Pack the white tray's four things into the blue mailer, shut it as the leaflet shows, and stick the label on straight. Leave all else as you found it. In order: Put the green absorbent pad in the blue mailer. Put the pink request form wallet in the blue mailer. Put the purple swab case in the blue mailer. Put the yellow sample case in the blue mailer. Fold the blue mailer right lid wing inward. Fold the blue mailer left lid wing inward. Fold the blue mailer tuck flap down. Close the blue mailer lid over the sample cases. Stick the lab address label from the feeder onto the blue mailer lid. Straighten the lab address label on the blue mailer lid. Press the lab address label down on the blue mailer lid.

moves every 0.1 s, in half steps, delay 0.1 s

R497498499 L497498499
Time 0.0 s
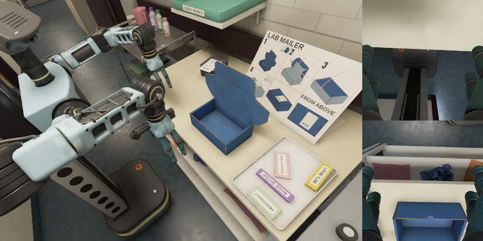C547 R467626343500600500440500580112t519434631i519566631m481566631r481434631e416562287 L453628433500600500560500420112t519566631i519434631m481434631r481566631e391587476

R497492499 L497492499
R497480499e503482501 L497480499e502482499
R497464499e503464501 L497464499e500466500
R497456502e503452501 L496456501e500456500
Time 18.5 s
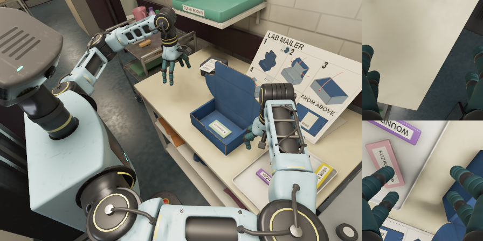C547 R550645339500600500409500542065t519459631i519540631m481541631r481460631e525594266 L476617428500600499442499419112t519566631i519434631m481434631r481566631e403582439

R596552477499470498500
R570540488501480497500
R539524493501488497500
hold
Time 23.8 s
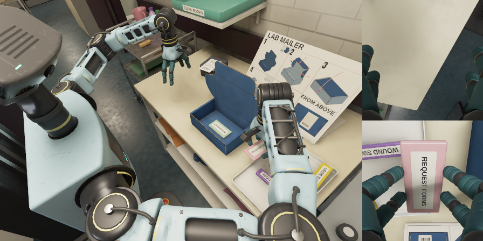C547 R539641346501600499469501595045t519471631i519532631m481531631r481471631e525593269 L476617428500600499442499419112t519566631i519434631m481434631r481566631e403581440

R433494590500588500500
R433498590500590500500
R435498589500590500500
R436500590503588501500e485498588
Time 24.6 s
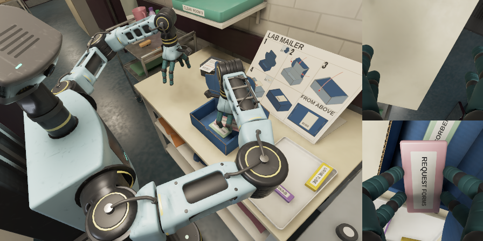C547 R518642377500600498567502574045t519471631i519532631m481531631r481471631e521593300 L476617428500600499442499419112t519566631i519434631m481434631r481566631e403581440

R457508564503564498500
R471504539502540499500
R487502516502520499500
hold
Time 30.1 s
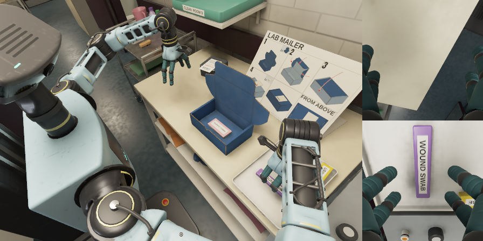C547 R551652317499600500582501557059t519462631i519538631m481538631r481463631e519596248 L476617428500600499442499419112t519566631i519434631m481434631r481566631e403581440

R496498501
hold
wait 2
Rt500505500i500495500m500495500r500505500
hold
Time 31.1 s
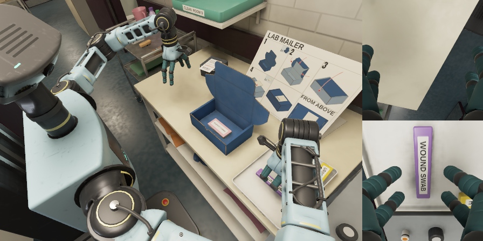C547 R551651318500600500582501557046t519469631i519531631m481531631r481469631e519596248 L476617428500600499442499419112t519566631i519434631m481434631r481566631e403581440

Rt500504499i500494499m500494499r500506499
Rt500500501i500500501m500500501r500500501
R497502499e503494505
R497522499
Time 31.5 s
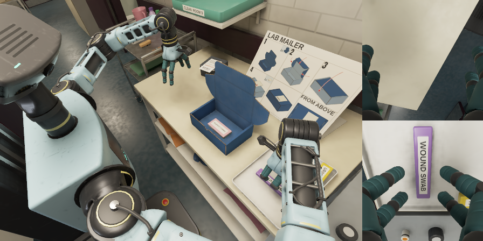C547 R550652318500600500582501557043t519470631i519529631m481529631r481471631e519596248 L476617428500600499442499419112t519566631i519434631m481434631r481566631e403581440

R497546499i500501500m500501500r500499500
R497556499
R497556499
R497546499
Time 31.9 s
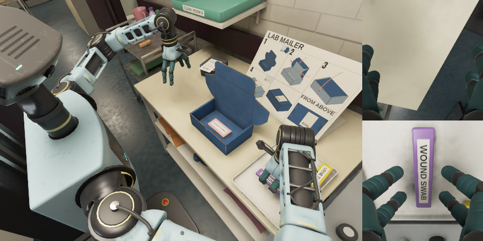C547 R550660318499600500582501557044t519470631i519530631m481530631r481470631e519598248 L476617428500600499442499419112t519566631i519434631m481434631r481566631e403581440

R497538499
R499524498
hold
hold
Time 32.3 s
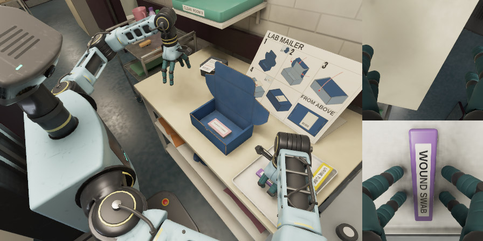C547 R550665318499600500582501557044t519470631i519530631m481530631r481470631e519600248 L476617428500600499442499419112t519566631i519434631m481434631r481566631e403581440

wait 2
Rt500506500i500495500m500495500r500505500
hold
Ri500495500m500495500r500505500
Rt500506500i500495500m500495500r500505500
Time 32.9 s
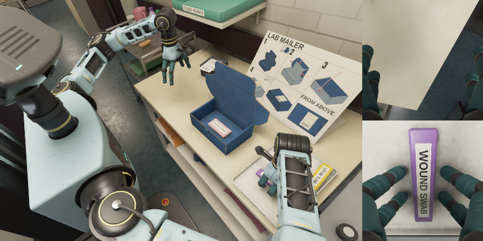C547 R550665318499600500582501557036t519475631i519526631m481526631r481474631e519600248 L476617428500600499442499419112t519566631i519434631m481434631r481566631e403581440

Rt500506500i500495500m500495500r500505500
Rt500506500i500495500m500495500r500505500
Rt500506500i500495500m500495500r500505500
Rt500501500i500499500m500495500r500505500
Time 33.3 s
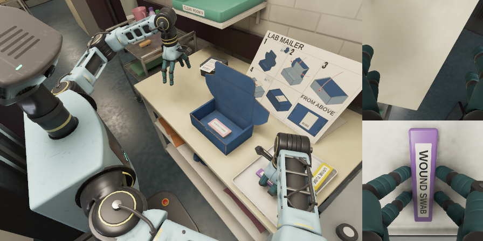C547 R550665318500600500582501557026t519480632i519522631m481522631r481479631e519600248 L476617428500600499442499419112t519566631i519434631m481434631r481566631e403581440

Rt500502499i500498499m500498499r500501499
Rt500506497i500491497m500492497r500507497
Rt500511496i500485495m500486495r500513495
Rt500513496i500481494m500483494r500517494
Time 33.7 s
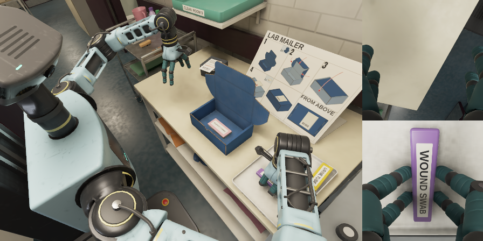C547 R550665318499600500582501557023t519482631i519521631m481520631r481481630e519600248 L476617428500600499442499419112t519566631i519434631m481434631r481566631e403581440

Rt500512496
Rt500511496i500482494
Rm500483494
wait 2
R498492501
R498482501
R496452505
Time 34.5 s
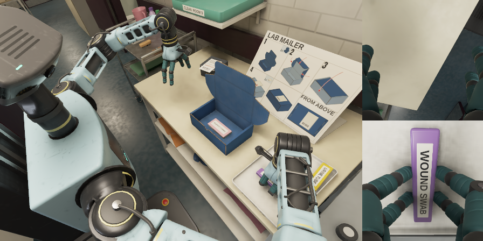C547 R550664318500600500582500557023t519482631i519521631m481520631r481481630e519599248 L476617428500600499442499419112t519566631i519434631m481434631r481566631e403581440

R492422510
R484402533
R474398557
R459414584e526476572
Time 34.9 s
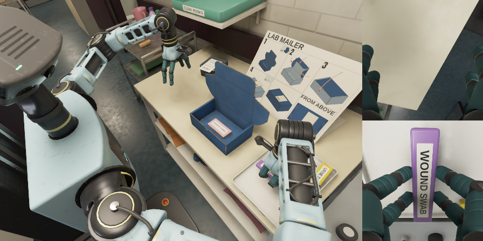C547 R548650322500600500582500557023t519482631i519521631m481520631r481481630e521596251 L476617428500600500442499419112t519566631i519434631m481434631r481566631e403581439

R445434603
R436460615
R429478619
R428490620
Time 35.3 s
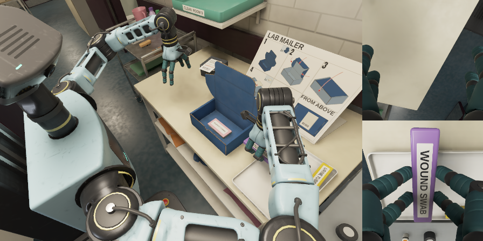C547 R539641341500600499582501557023t519482631i519521631m481520631r481481630e525594267 L476617428500600500442499419112t519566631i519434631m481434631r481566631e403581440

R428494620
R426498622e492496619
R426500622502500499500
R426504622
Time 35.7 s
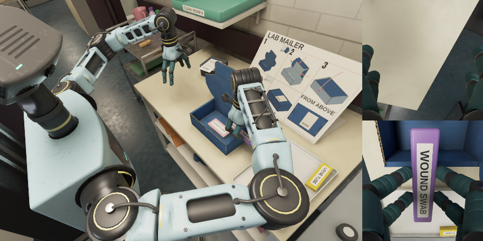C547 R527641362499600499582501557023t519482631i519521631m481520631r481481630e524594287 L476617428500600500442499419112t519566631i519434631m481434631r481566631e403581440

R425508617
R433510604
R444510585
R466508553
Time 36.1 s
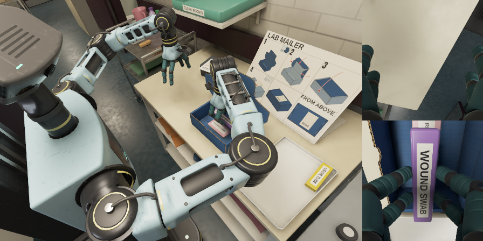C547 R516642381500600499582501557023t519482631i519521631m481520631r481481630e518594305 L476617429500600499442499419112t519566631i519434631m481434631r481566631e403581440

R483504524
hold
hold
hold
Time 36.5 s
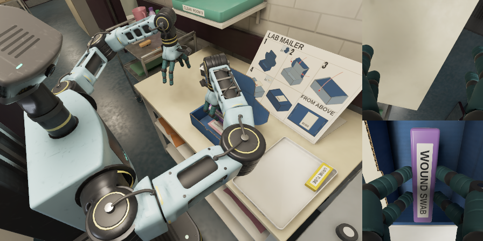C547 R513643385500600499582500557023t519482631i519521631m481520631r481481630e516594309 L476617428500600499442499419112t519566631i519434631m481434631r481566631e403581440

hold
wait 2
R501500494
hold
hold
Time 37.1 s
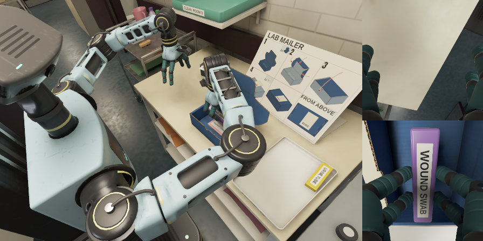C547 R514643385500600500582500557023t519482631i519521631m481520631r481481630e517594308 L476617429500600499442499419112t519566631i519434631m481434631r481566631e403581440

hold
hold
R501526497
R502552499e497520502
R503576498e497526502
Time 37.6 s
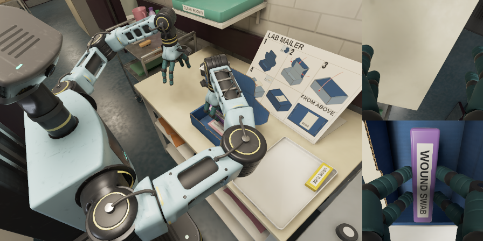C547 R514645384500600499582500557023t519482631i519521631m481520631r481481630e516596308 L476617428500600499442499419112t519566631i519434631m481434631r481566631e403581440

R504580499
R502570499
R501552497
R498530497
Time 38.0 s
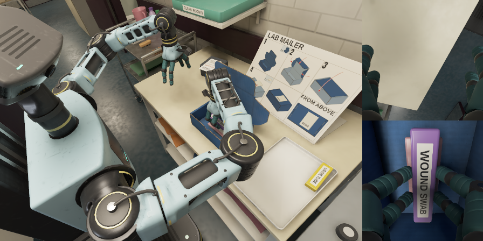C547 R514659385500600499582501557023t519482631i519521631m481520631r481481630e516601308 L476617429500600499442499419112t519566631i519434631m481434631r481566631e403581440

hold
hold
hold
hold
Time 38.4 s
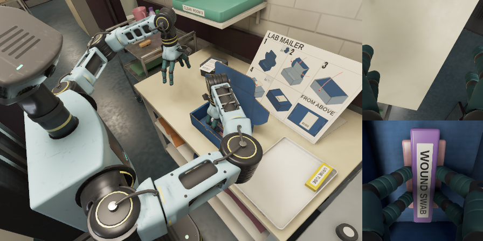C547 R514661385500600500582500557023t519482631i519521631m481520631r481481630e516602308 L476617429500600499442499419112t519566631i519434631m481434631r481566631e403581440

Rt500505498i500490497m500491497r500507498 Lt500488500i500512500m500512500r500488500
Rt500499500i500499500m500499500r500499500
Rt500498500i500502500m500502500r500498500 Lt500489500i500511500m500511500r500489500
Rt500496500i500505500m500505500r500496500 Lt500489499i500510499m500510499r500490499
Rt500489500i500511500m500511500r500490500 Lt500489500i500511500m500511500r500489500
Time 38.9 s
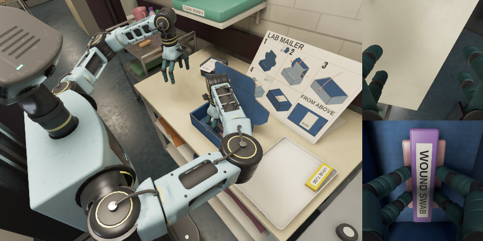C547 R514661385500600500582500557028t519480631i519523631m481522631r481479631e516602308 L476617428500600499442499419090t519552631i519447631m481447631r481553631e403581440

Rt500486500i500513500m500513500r500487500 Lt500489500i500511500m500511500r500489500
Rt500490500i500508500m500509500r500490500 Lt500498500i500504500m500504500r500496500
Rm500504500 Lt500494500i500509500m500509500r500491500
Rr500498500 Lt500499500i500501500m500501500r500499500
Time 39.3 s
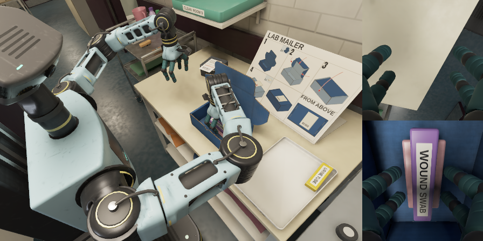C547 R514661385500600500582500557050t519467631i519533631m481533631r481468631e516602308 L476617428500600499442499419072t519544631i519456631m481456631r481544631e403581440

Lt500494500i500508500m500508500r500492500
Lt500499500i500500499m500500499r500500499
Li500501500m500501500r500499500
Lt500501500
Lt500501500i500499500m500499500
R499482496
R500454493500498500500
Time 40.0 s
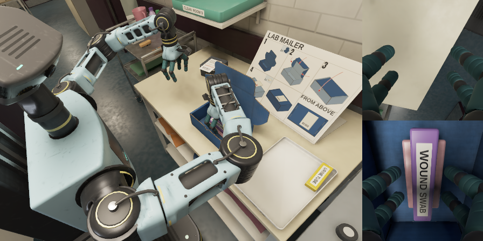C547 R514660385500600500582500557050t519467631i519533631m481533631r481467631e516601308 L476617429500600499442499419065t519541631i519459631m481459631r481541631e403581440

R506426481500490500500
R518408459500478500500
R531412432500462500500
R546428408500448500500
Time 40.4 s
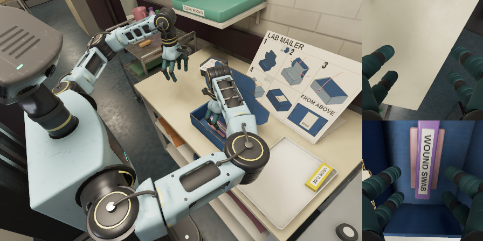C547 R517647379500600500576500565050t519467631i519533631m481533631r481467631e519596302 L476617429500600499442499419066t519541631i519459631m481459631r481541631e403581440

R557450393498438501500e535476406
R565468387498434501500e529482397
R573484387498434501500
R578496388497434499500
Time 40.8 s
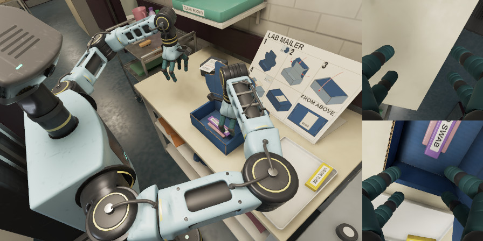C547 R527640361500600501547499588050t519467631i519534631m481533631r481467631e525593285 L476617428500600499442499419066t519541631i519459631m481459631r481541631e403581440

R582504390497434499500
R584508393497432499500
R591510403498432501500
R600512416498432501500
